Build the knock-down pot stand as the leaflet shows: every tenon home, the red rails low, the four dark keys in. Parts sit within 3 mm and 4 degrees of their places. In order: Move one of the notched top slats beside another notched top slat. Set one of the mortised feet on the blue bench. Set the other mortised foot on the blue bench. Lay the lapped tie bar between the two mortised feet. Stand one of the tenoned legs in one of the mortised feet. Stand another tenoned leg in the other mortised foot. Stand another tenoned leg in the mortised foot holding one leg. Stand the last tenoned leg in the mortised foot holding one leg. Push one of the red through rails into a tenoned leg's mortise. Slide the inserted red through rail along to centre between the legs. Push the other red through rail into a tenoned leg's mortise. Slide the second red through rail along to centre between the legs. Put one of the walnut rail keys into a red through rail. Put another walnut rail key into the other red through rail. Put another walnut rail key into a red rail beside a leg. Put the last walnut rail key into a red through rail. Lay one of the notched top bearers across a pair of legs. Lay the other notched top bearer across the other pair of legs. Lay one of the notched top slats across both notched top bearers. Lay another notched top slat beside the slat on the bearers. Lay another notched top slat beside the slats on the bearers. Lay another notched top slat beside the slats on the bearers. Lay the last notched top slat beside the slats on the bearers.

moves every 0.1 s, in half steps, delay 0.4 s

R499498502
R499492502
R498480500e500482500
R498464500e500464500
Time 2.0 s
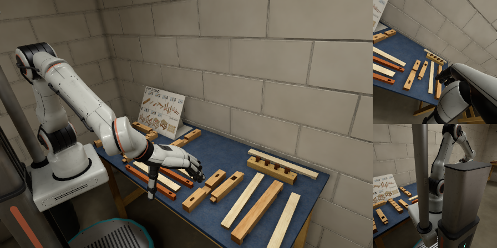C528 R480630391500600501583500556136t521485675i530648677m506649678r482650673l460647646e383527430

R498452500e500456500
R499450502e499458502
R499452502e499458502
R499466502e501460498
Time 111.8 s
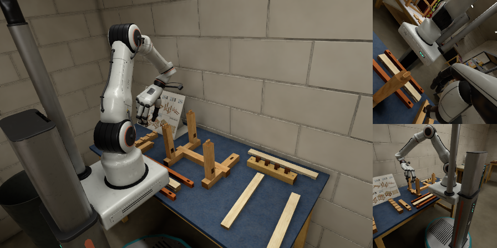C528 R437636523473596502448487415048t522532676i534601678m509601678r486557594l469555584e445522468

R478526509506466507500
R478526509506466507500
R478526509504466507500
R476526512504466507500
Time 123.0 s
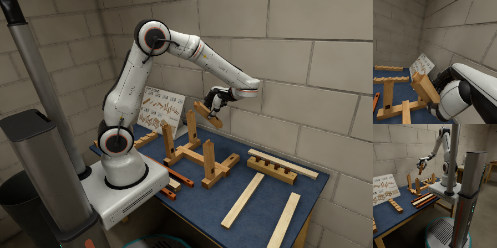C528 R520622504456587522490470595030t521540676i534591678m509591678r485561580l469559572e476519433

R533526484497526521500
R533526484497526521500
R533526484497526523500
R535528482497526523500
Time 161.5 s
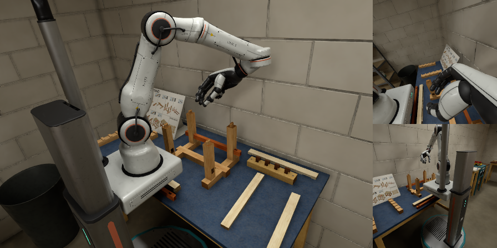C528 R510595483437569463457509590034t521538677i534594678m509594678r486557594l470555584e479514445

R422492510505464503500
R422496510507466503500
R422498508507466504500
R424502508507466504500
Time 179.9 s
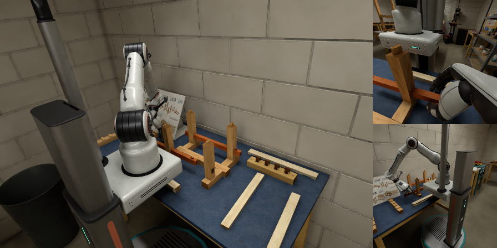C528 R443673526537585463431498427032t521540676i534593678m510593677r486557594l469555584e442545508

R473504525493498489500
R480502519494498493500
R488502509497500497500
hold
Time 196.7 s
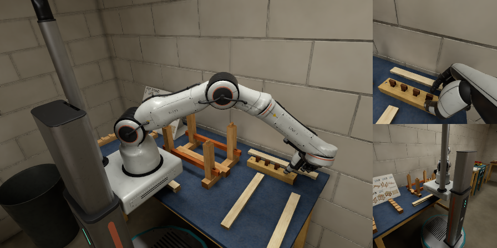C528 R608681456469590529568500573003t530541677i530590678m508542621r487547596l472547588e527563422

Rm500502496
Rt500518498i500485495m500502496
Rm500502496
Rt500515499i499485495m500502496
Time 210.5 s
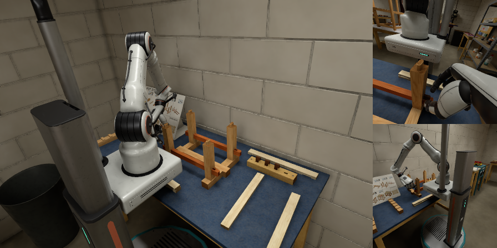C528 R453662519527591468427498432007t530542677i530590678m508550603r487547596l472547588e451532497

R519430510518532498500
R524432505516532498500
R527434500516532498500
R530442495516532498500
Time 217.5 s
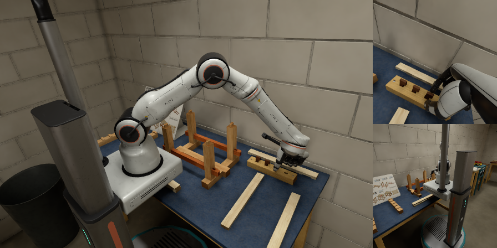C528 R599682464481597517568500573007t530542677i529590678m508550603r487547596l472547588e520548429

Rt501511497i499486494
Rt501516495i499486494
Rt502521492
Rt501524491
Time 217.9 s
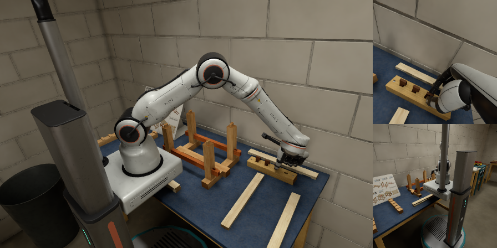C528 R599682464481597517568500573000t529554677i530579676m508550603r487547596l472547588e520548429

Rt503526489
Rt504528488
hold
hold
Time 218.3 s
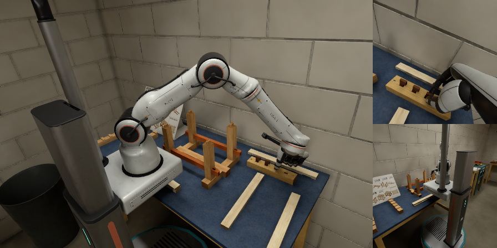C528 R599682464481597517568500573000t530556677i531579676m508550603r487547596l472547588e520548429

R498482500
R498468500
R498458500
R496458501
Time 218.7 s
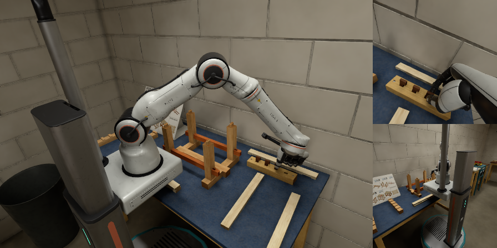C528 R599682464481597517568500573000t530558676i531581676m508550603r487547596l472547588e520548429

R498456500
R498462499
R498478499
hold
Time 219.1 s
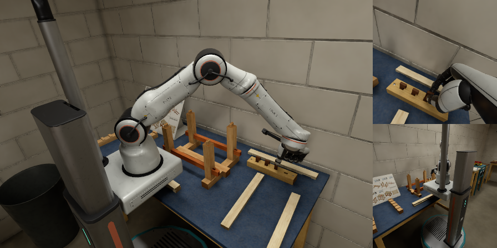C528 R599676465481597517568500573000t530559676i531582676m508550603r487547596l472547588e518545430

hold
R489480505
R478458511502500500500
R460448522
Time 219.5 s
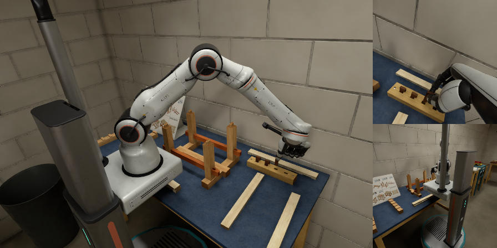C528 R599670464481597517568500573000t530559676i531582676m508550603r487547596l472547588e515540430

R439452531502502500500
R424456536504502501500
R419458540504502501500
R417462542504502499500
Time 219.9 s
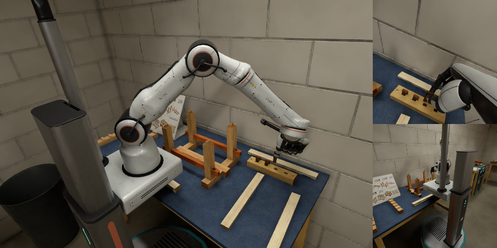C528 R596664466481597518568499573000t530559676i531582676m508550603r487547596l472547588e512537430

R417464540504502499500
R419468540504500501500
R424474536504500501500
R430482533504500501500
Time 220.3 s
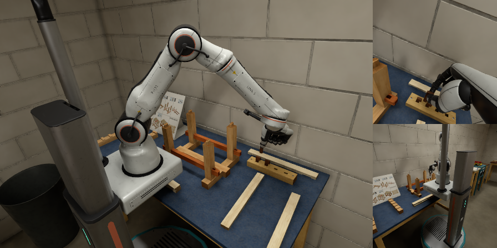C528 R580655474483596521570497572000t530559675i531582676m508550603r487547596l472547588e500525433

R439490529504502499500
R452506522
R466522514502500501500
R481532508
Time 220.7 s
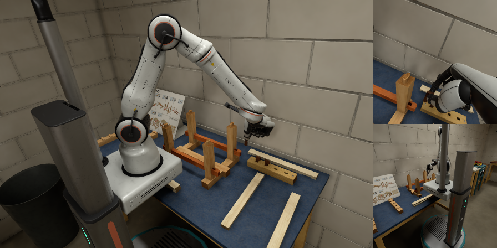C528 R564649483484596523571495571000t530559675i531582676m508550603r487547596l472547588e485516436

R495532503
R500520500
R500506498
hold
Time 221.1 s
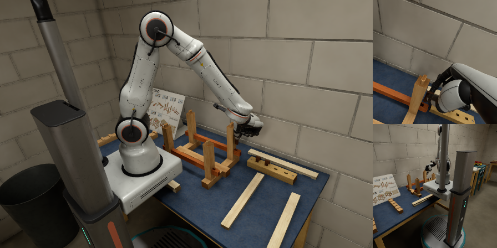C528 R554651487485596525571493570000t530559675i531582676m508550603r487547596l472547588e479513437

hold
hold
hold
hold
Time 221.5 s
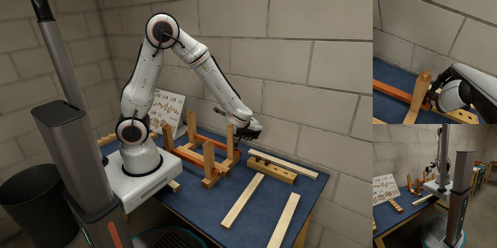C528 R554655487484595525571493570000t530559675i531582676m508550603r487547596l472547588e483515438

R500498500
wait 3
R498502499
R498506499501500498500
R496510499
R494510499
R496508501
R498508500
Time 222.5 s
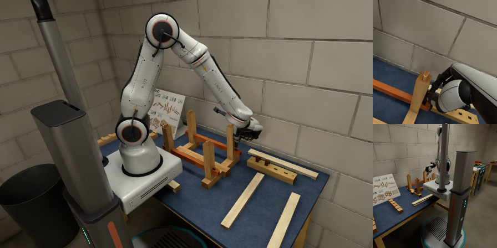C528 R554655487484595525571493570000t530559675i531582676m508550603r487547596l472547588e483515438

R498506500
R498504500
R498504499
R500504498
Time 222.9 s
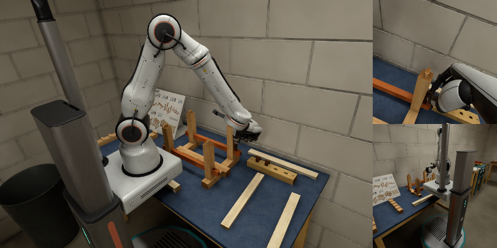C528 R554657487485595526571492570000t530559675i531582676m508550603r487547596l472547588e485515438

R500506500
R498508500
R498508500
R498508499
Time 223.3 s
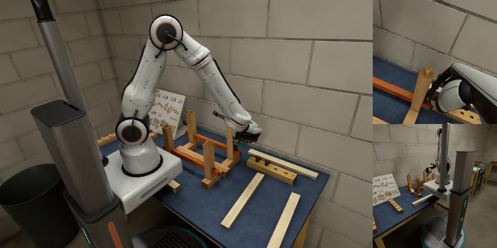C528 R554659487485595526571492570000t530559675i531582676m508550603r487547596l472547588e486516438

R500510498
R500510500
R498510500
R498510500
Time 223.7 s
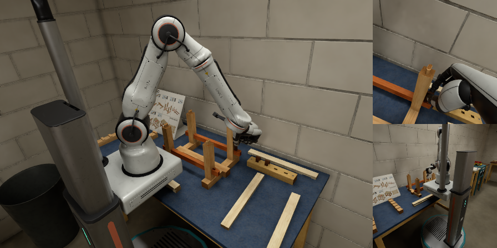C528 R554661487485595526571492570000t530559675i531582676m508550603r487547596l472547588e487517438

R498510500
R500510500
R500510498
R500510498
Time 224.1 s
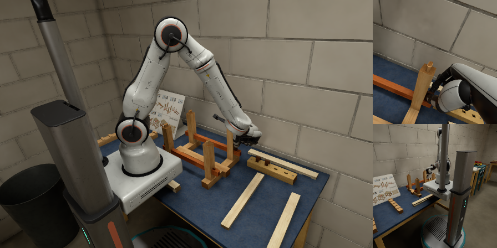C528 R554663487485595526571492570000t530559675i531582676m508550603r487547596l472547588e490518438

R498510500
R498510500
R498510500
R500510498
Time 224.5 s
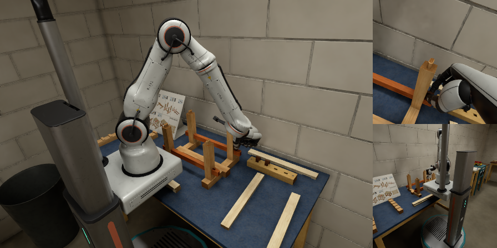C528 R554666487485595526571492570000t530559675i531582676m508550603r487547596l472547588e492519438

R500510498
R498506500
R498498500
Rt499501500
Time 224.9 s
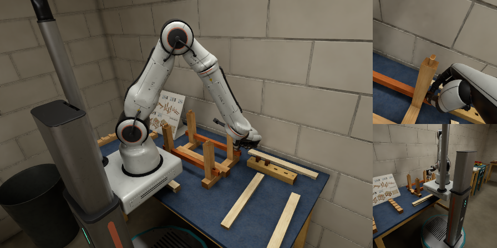C528 R554668487485595526571492570000t530559675i531582676m508550603r487547596l472547588e494521439

Rt499502500
Rt499504499
Rt501510497
Rt503516495
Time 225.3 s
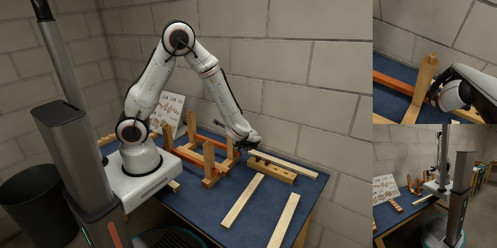C528 R554669487485595526571492570000t530559675i531582676m508550603r487547596l472547588e495521439

Rt504510496i499496498
Rt507488499i499507500
Rt508490498i498507500
Rt508488499i499507500
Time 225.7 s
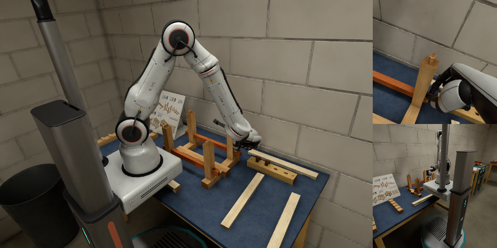C528 R554669487485595526571492570000t530555677i531579675m508550603r487547596l472547588e494521439

Rt498490501i500507500
Rt494495502i501505500
Rt493499502i501502501
Rt496502501
